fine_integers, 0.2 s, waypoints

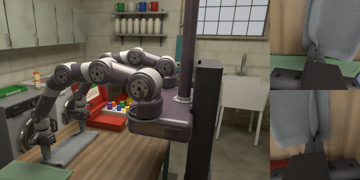R 552 -128 32, 0 -1 -100, 100 3 -1, 4. L 557 172 27, -2 0 -100, -100 -3 2, 3. Base. Camera -116 814 623, 31 -91 -29, -94 -33 1
55154,-12787,3167,21841,22561,-133,450,55733,17239,2694,22426,-21823,-235,305,0,0,0

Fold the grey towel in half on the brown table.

55179,-12807,3144,21847,22571,-150,3934,55701,17246,2681,22417,-21823,-245,3938,-5,-10,-1
